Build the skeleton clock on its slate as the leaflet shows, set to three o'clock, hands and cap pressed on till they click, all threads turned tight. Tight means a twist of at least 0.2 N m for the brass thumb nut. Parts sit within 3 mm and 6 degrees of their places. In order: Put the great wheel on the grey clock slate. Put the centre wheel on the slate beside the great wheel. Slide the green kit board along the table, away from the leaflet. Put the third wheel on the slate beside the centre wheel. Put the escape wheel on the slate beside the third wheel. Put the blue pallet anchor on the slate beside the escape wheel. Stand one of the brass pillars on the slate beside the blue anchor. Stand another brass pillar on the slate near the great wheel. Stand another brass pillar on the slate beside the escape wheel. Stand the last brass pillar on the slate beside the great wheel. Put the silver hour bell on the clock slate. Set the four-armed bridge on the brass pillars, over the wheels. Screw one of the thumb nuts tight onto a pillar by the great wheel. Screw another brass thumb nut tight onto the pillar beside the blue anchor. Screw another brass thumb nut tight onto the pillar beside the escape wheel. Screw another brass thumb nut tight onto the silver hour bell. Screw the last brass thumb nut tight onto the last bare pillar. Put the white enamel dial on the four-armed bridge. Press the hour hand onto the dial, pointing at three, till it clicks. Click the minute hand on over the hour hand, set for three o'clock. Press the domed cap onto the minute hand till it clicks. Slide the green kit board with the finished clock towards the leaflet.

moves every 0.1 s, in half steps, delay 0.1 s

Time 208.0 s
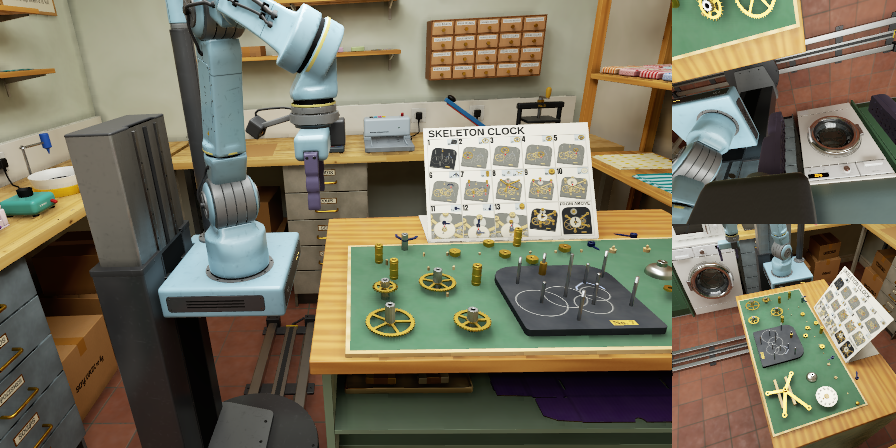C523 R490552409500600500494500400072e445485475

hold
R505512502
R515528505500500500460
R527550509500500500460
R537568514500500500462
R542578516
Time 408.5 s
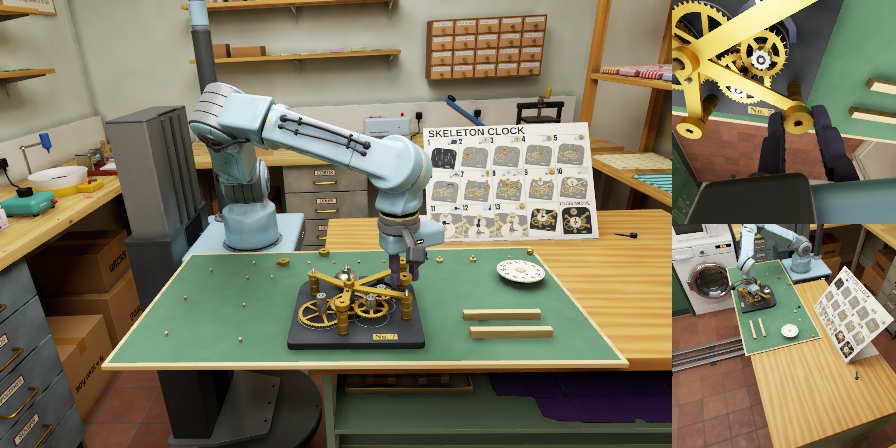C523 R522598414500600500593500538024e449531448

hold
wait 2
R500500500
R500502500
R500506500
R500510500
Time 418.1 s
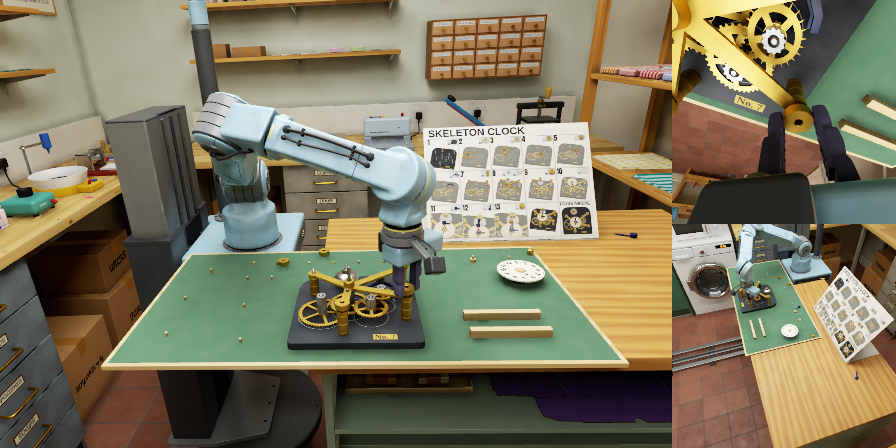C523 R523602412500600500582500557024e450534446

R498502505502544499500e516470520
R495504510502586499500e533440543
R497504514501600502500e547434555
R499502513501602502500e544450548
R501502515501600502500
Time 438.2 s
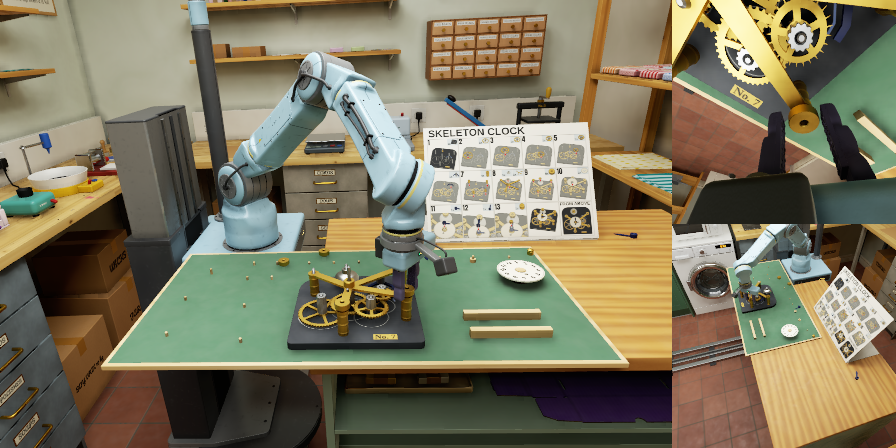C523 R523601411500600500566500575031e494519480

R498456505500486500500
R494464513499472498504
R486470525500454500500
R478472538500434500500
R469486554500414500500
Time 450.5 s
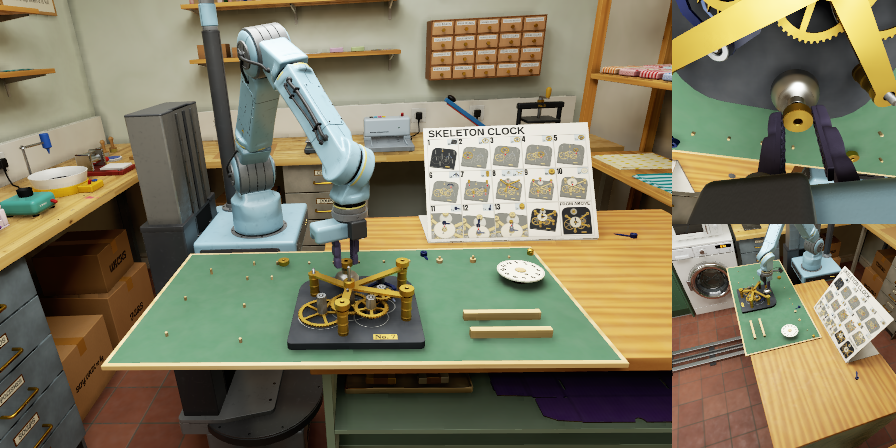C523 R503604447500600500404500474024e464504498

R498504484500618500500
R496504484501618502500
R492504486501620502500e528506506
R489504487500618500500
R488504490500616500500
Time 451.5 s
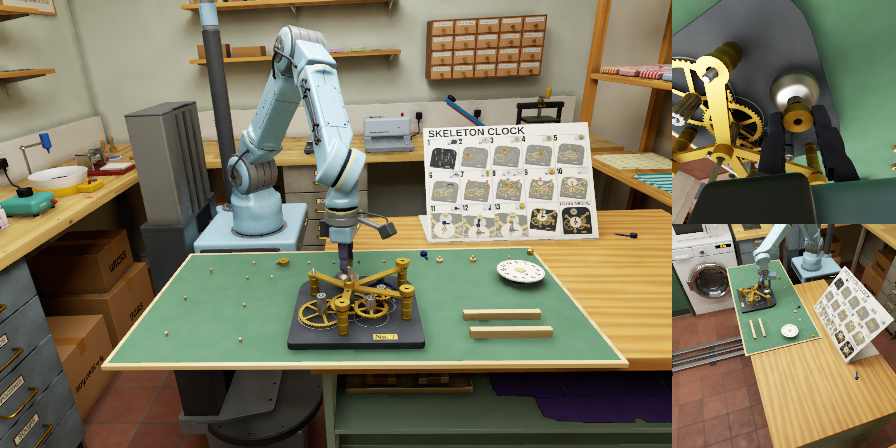C523 R500604443501600500539499592024e482506506

R486504508499620503500e538510522
R489504511499616503500e543512524
R492504507501584502500e534512517
R494504502501534502500e515508507
hold
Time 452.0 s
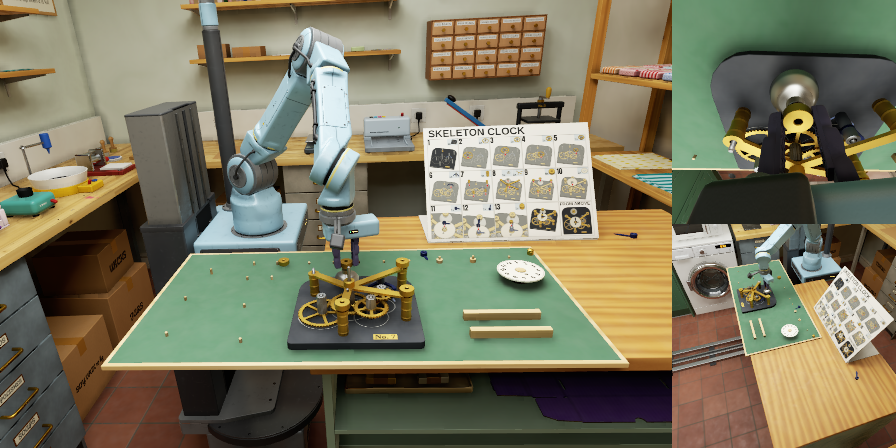C523 R498604445501600500599499515024e490508512

hold
R495504498501494502510
R494504496501482502508
R496504491501442502500
R502500489500402500500
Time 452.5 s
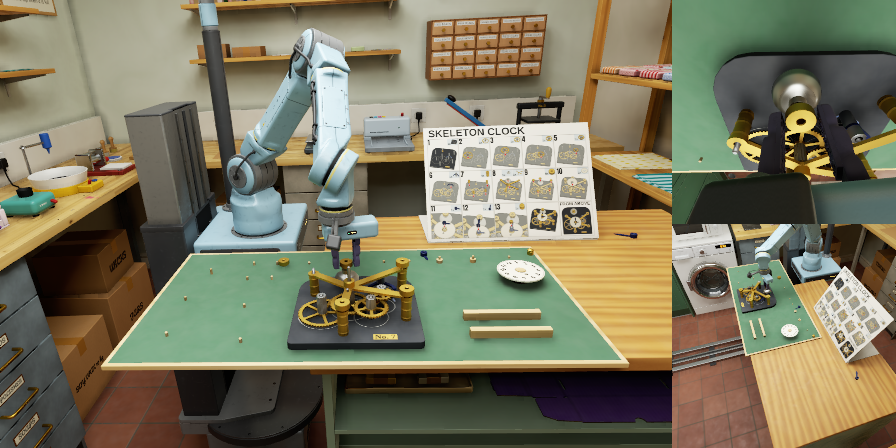C523 R497605445501600500598499517032e490508512

R506498487500384500500
R510500488500382500500e460492474
R515500490500380500500e460494474
R515500494499382498500
R517500500501384497500
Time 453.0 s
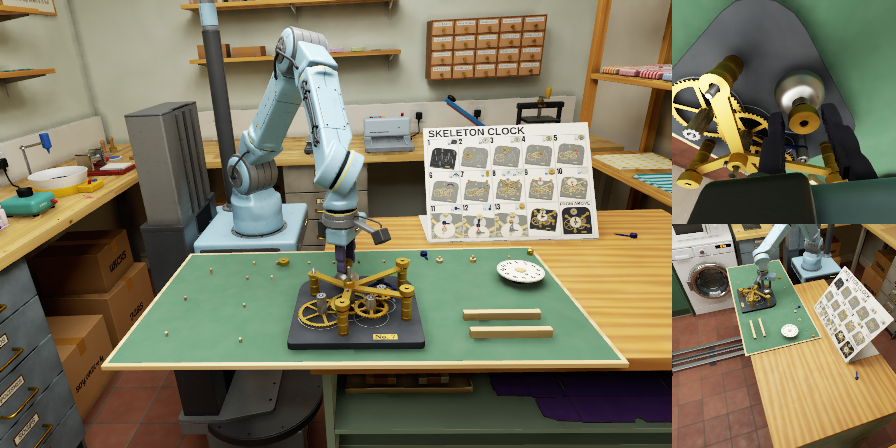C523 R499605442500600500535500594032e481506505

R516500503502384499500
R515500505500382500500
R514500510500380500500
R511500513500384500500e469496486
R509500514500384500500e465494487
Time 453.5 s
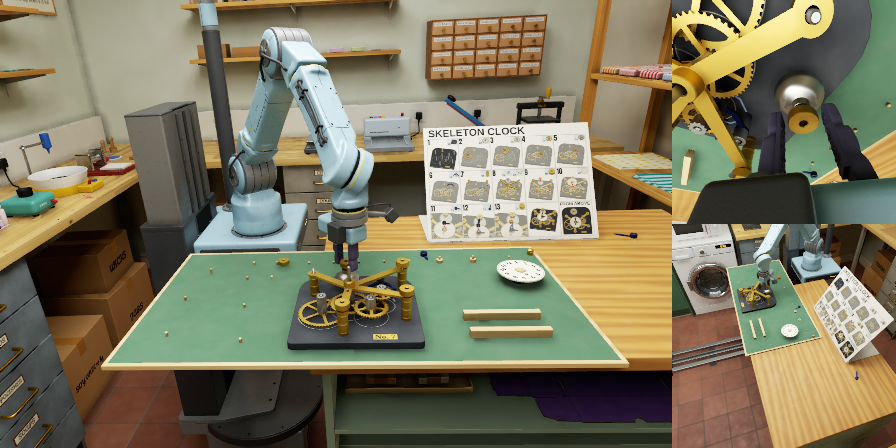C523 R503604443500600500430500572032e473505501

R506500515500384500500
R503500518502384499500
R498500518502384499500
R493500515499382498500
R490500514499382498500
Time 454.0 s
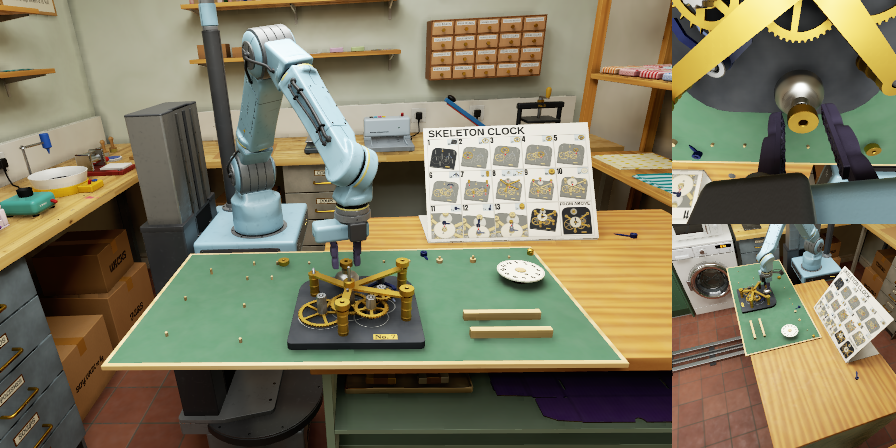C523 R504605447500600500405500470032e464504498

R489498511500386500500
R488500507500388500500e459502483
R485500506500388500500
R484500502502392499500
R485500501502392499500
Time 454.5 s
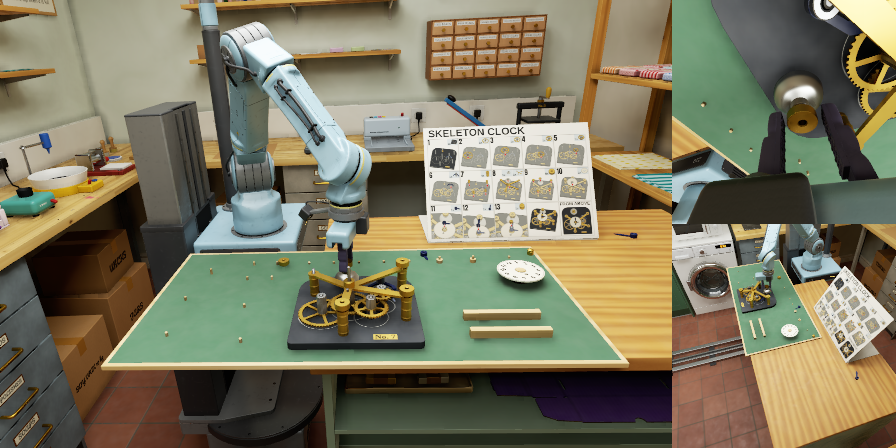C523 R501604449500600500483500401032e454504495

R485500495499392498500
R486500492499394498500
R490500491500392500500e461516476
R491500488500394500500
R492500486499398498500
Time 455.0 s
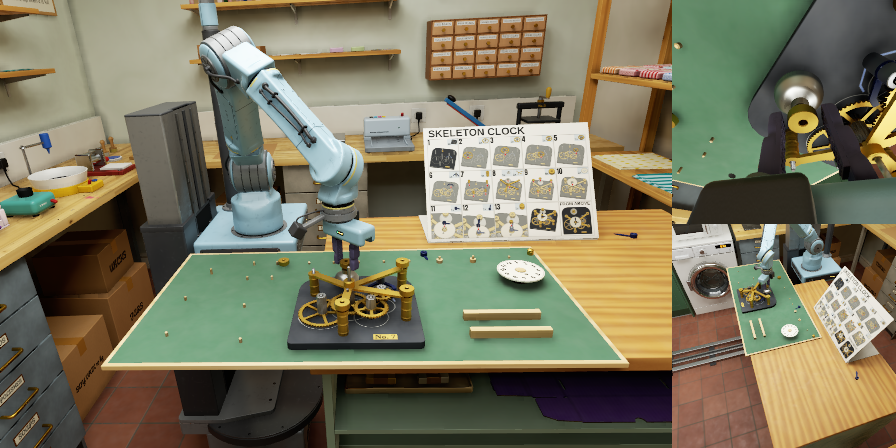C523 R497604448500600500576500434032e444506489

R497500486500398500500
R501500485502396499500e464534467
R506502487502394499500e442558449
R506500487500392500488e434576437
R507498491499418498500e453562454
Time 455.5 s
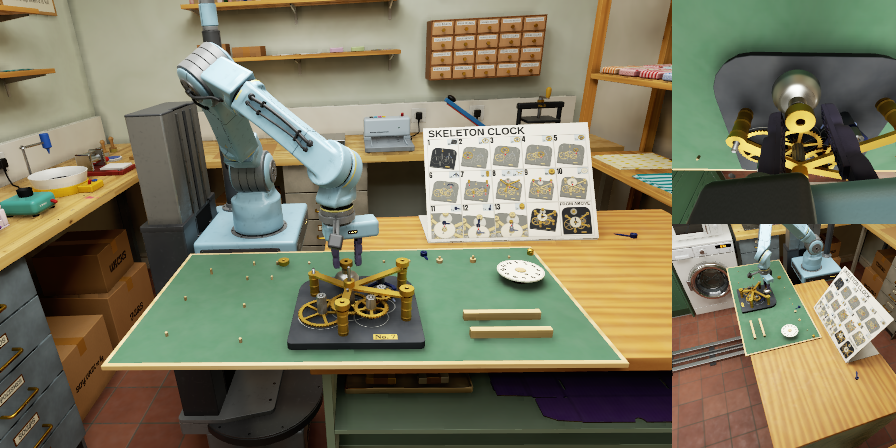C523 R497605445500600500596500527032e434515481

R505500496499458498500e481530479
R502500499500484500500
R500500500500496500491
hold
hold
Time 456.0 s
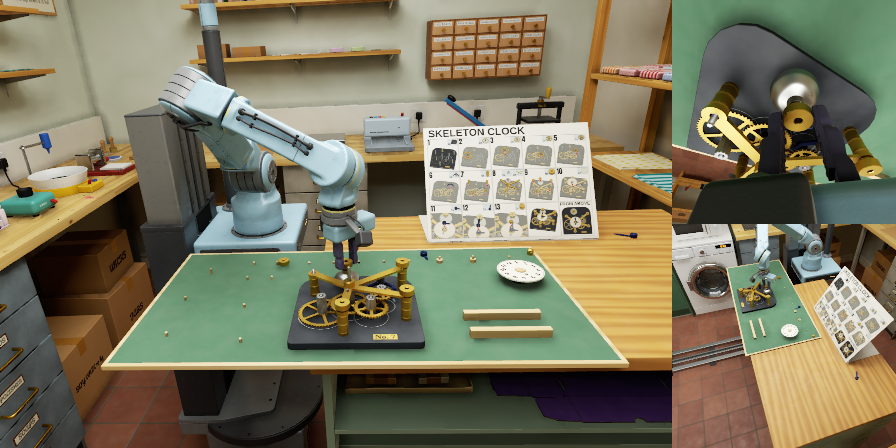C523 R498604443500600500578500563024e428523474

R496502506501548502500e530462527
R493502509501594502500e561426554
R493502511501608502500e562432556
R496502512501608502500
R499502513501606502500
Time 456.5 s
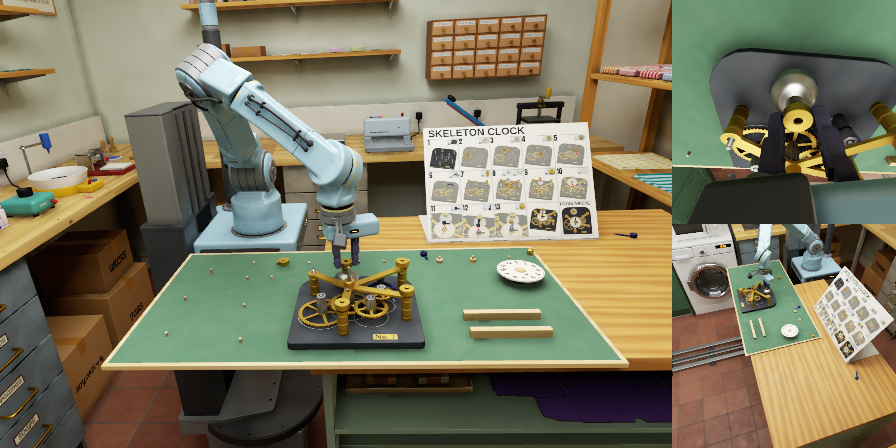C523 R497604445501600500599499513024e437513483

R501502513501602502500
R505502513501604502500
R507502512501606502500
R509502512501608502500e532488516
R512502508503610501500
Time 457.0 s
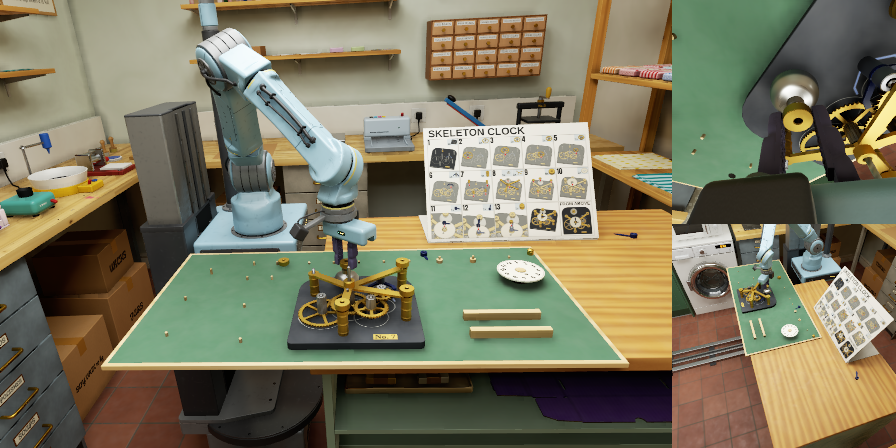C523 R498604448501600499565499424024e445506490

R513504506503608501500
R514504503503610501500
R515504501503610501500
R514504497501614502500
R513504495501614502500
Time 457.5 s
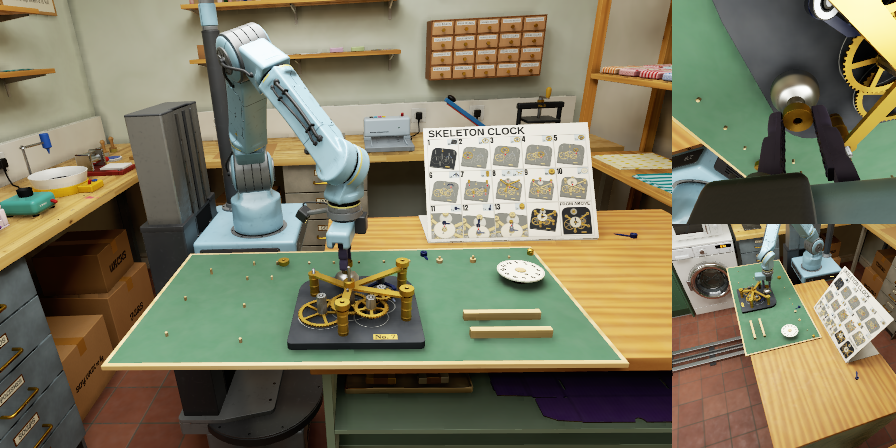C523 R501604449500600500468500405024e454504494

R512504491500614500500e533504507
R510504488500616500500
R508504486500620500500
R505504485500618500500
R501504485500618500500
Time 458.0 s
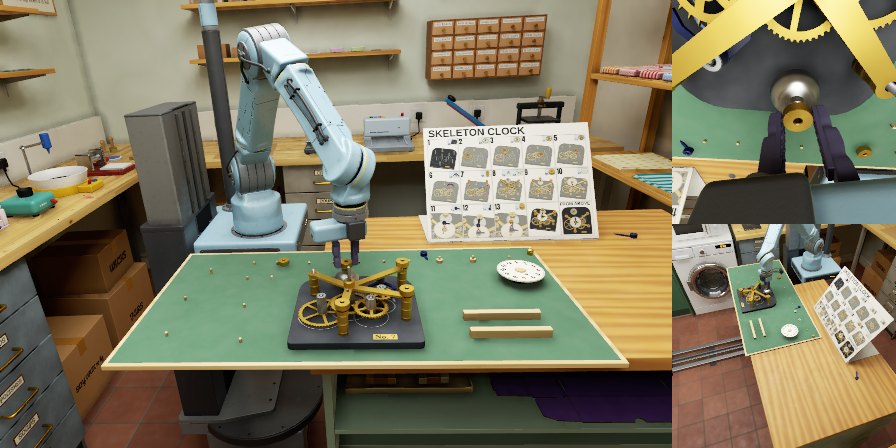C523 R503604446500600500401500486024e464504498

R498504484500620500500e531506508
R494504485500618500500e528506506
R491504486501620502500e529506508
R487504488501618502500
R486504490499620503500
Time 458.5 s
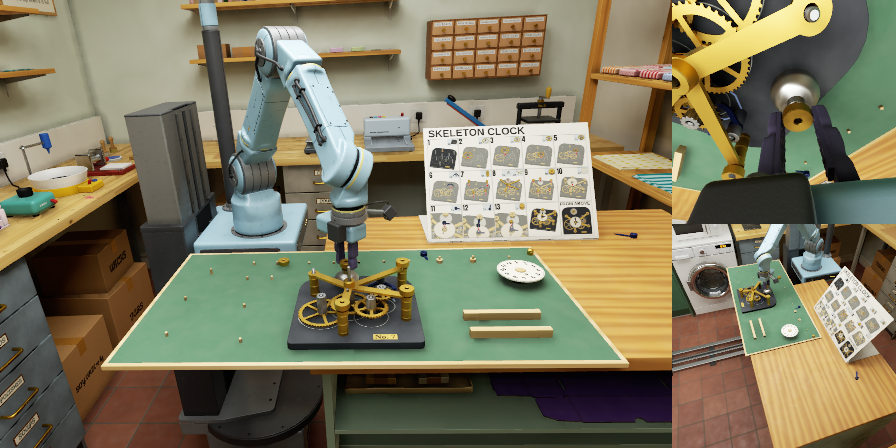C523 R502604443500600500443500582024e472505501

R485504493499620503500
R484504497499620503500
R483504500499620503500e530504517
R484504504499620503500
R485504506499620503500
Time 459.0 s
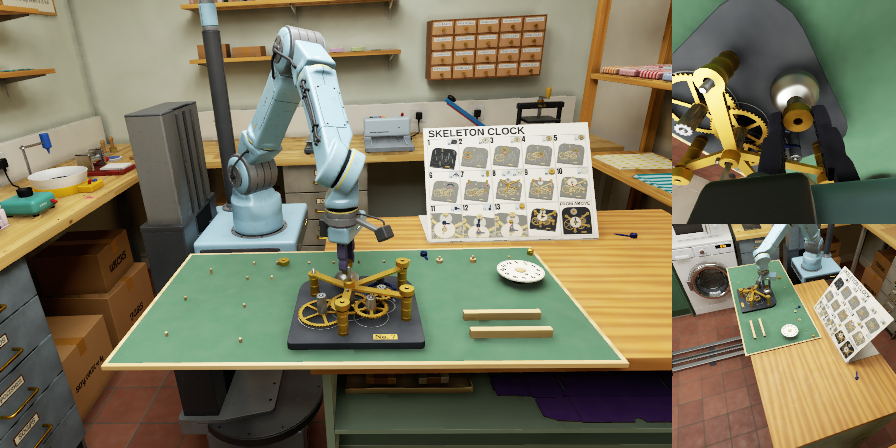C523 R499604443500600501550499587024e481506506

R488504509499616503500
R492504507499582503500
R494504502499534503500
hold
hold
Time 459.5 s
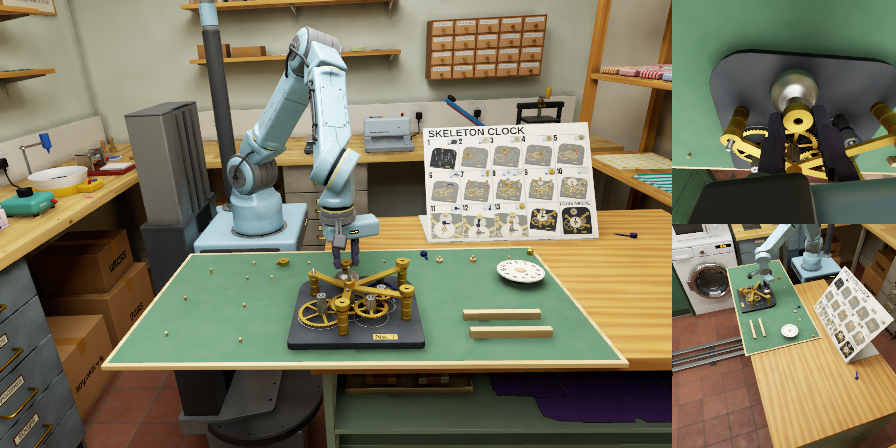C523 R498604445501600500597499522024e488507511

R495504498499494503510
R495504498499482503507
R497504493501444502500
R502500489500404500500e463492476
R505500485500386500500e457492471
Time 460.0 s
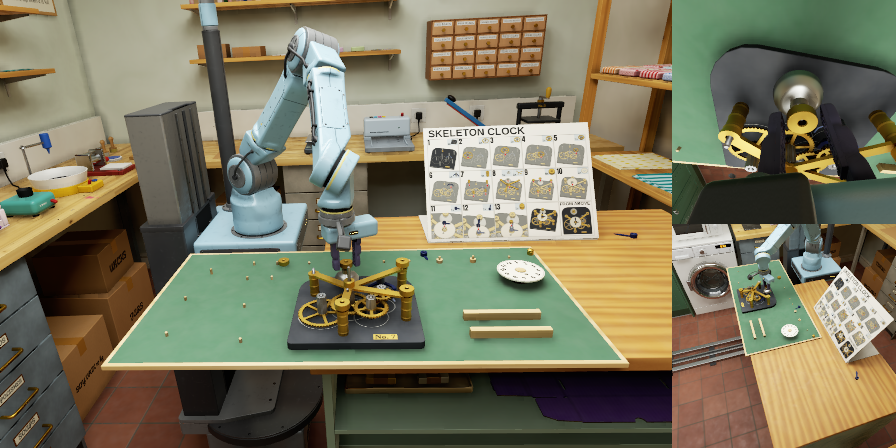C523 R497605444500600500591500541031e487507510

R510500488500386500500
R516500492502384499500
R516500496502384499500
R517500500499384498500
R519500504499384498500
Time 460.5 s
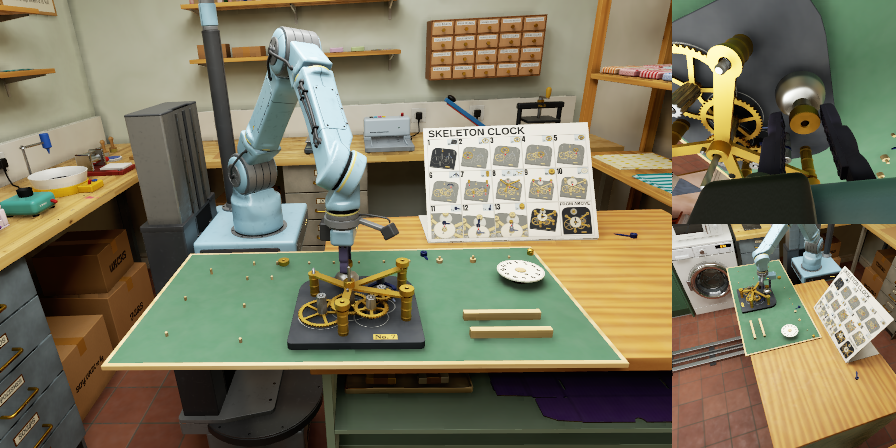C523 R500605441500600500506500600031e477506503

R515500507500386500500e468498484
R512500510500384500500
R509500514502384499500
R508500514502386499500
R506500515500386500500
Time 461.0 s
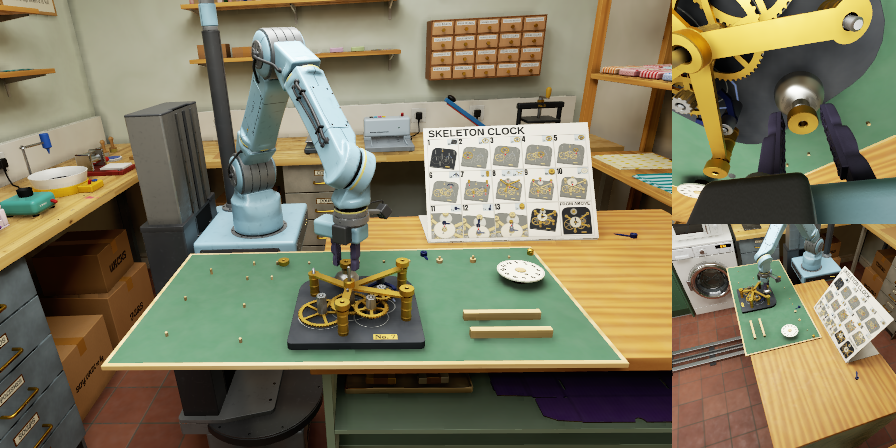C523 R504605444500600500413500550031e469505499

R502498516500384500500
R497498516500384500500
R493500515499386498500e459496488
R490500514499384498500
R487500511500386500500
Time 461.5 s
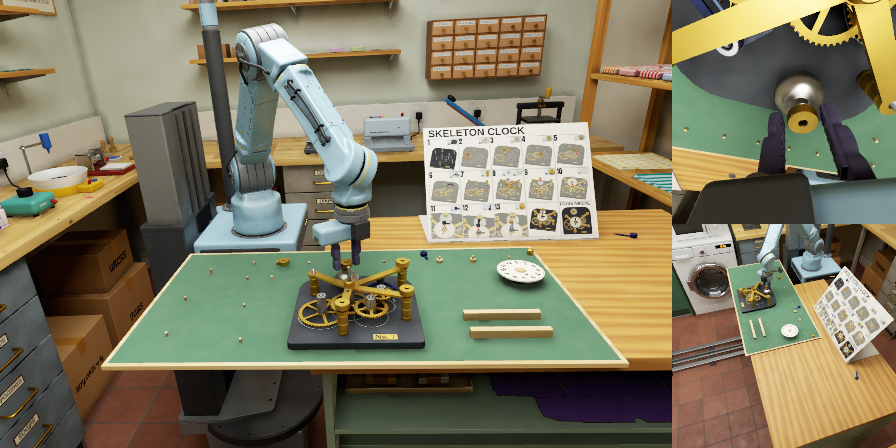C523 R504605448500600500416500446031e461504497

R486500508500384500500
R485500506502388499500
R485500501502390499500
R487500499500390500500e459510481
R485500495499392498500
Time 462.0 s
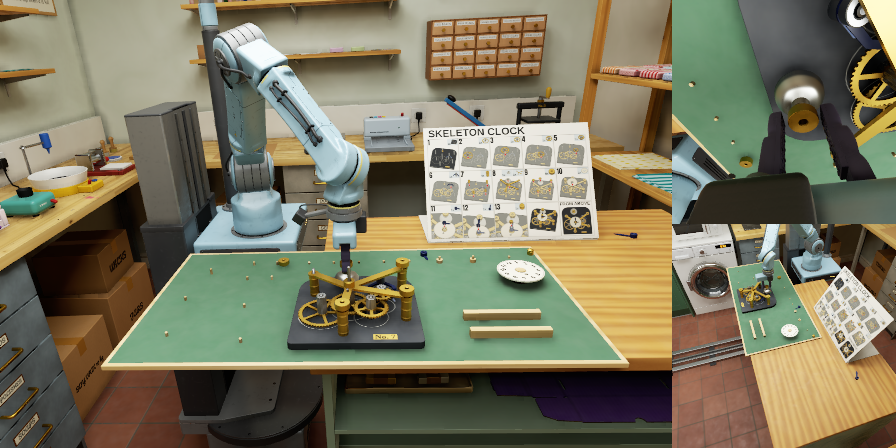C523 R500605450500600500507500400031e451505493

R486500492499392498500
R489500489500394500500
R491502488500394500500
R492500486500396500500
R497500486500398500500e465526470
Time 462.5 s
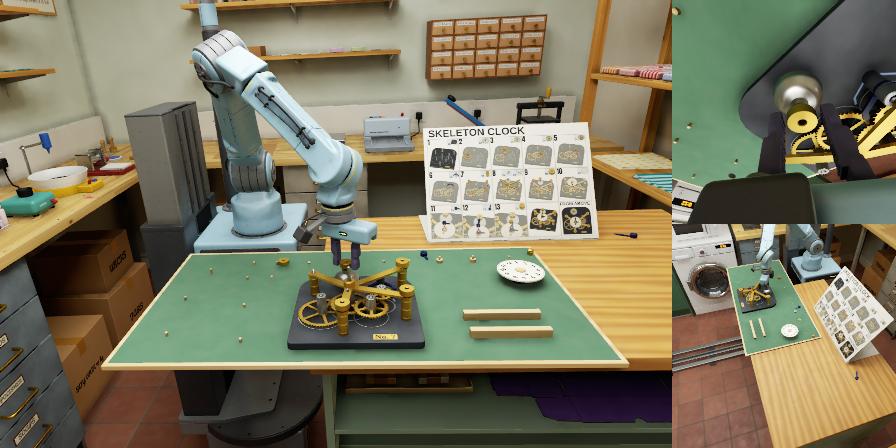C523 R497605447500600500588500453031e442508488

R501500487502398499500e446548454
R506502487502394499500e434572439
R508500488499398498489e439580440
R507498491499432498500e464554462
R503500497500470500500e491520486
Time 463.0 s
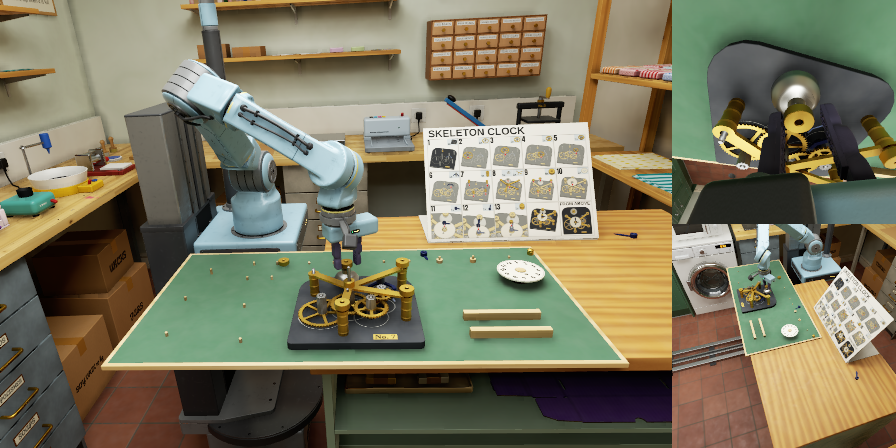C523 R497605444500600500588500548031e428523475

R502500499
R500500500500498500500
R500500500500500500492
hold
hold
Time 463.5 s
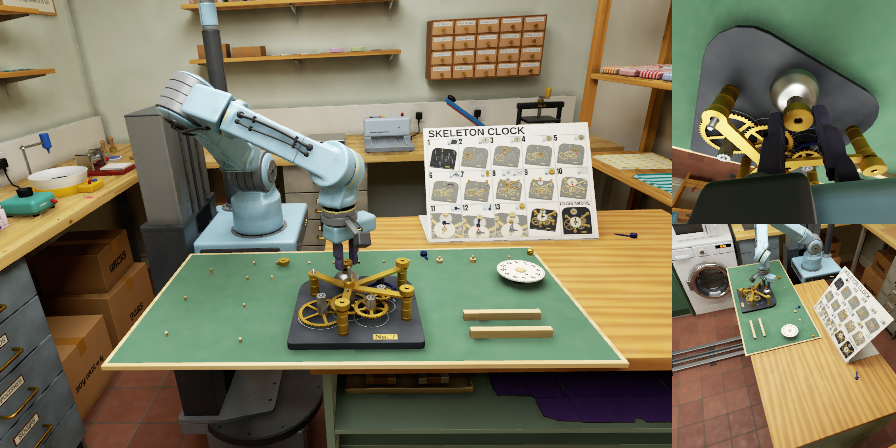C523 R498605443500600500580500560024e426525473

hold
R496502506501546502500e525462527
R493502511501590502500e554426552
R494502513501606502500e571420563
R496502512501606502500e560442552
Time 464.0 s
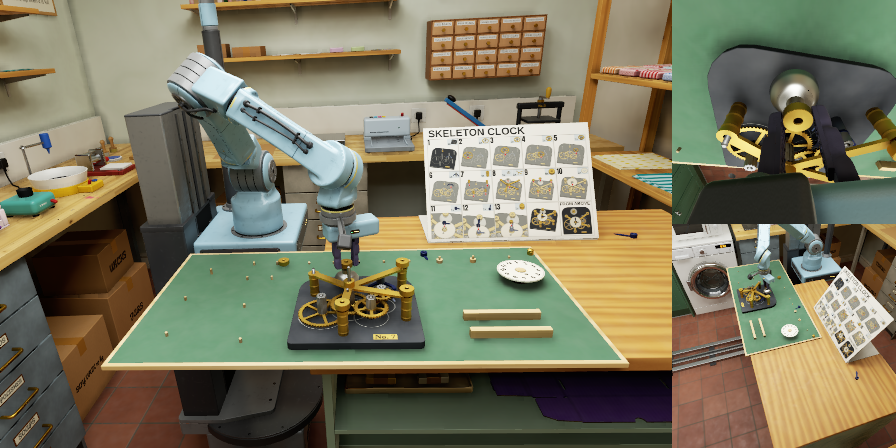C523 R497605445500600500598499521024e432518478

R499502513501606502500
R501502515501604502500
R505502513501606502500
R507502512501606502500
R509502512501608502500
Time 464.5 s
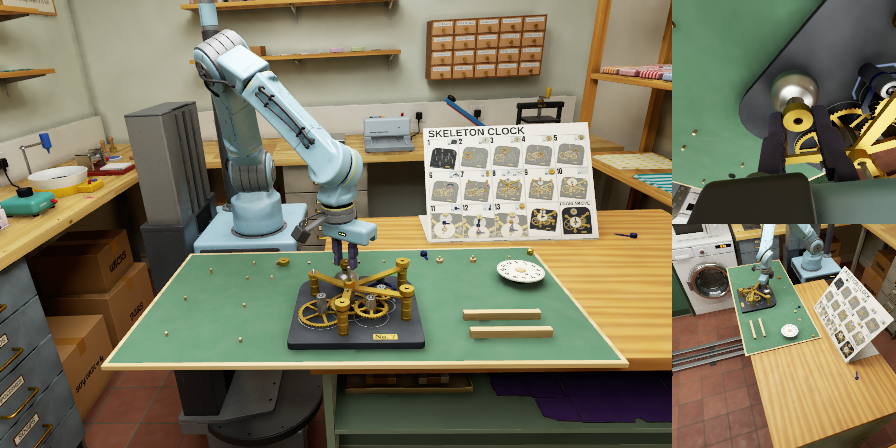C523 R498605447501600500571499430024e443508488

R512502508501608502500e534490515
R513502506503610501500
R514502503503610501500
R515502501503612501500
R514502497503612501500
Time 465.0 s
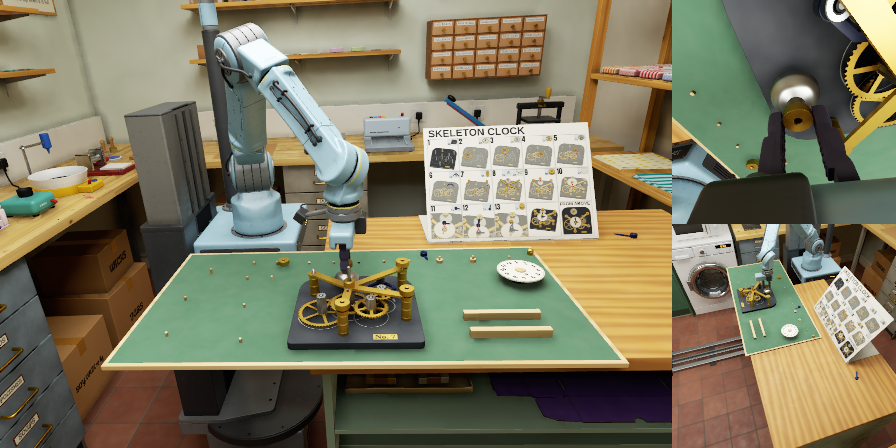C523 R501605449500600499476499403024e453504494

R513504495500612500500
R512504491500616500500e533502509
R510504488500616500500e532504505
R508504486500620500500e535506508
R504504483500618500500e535506508
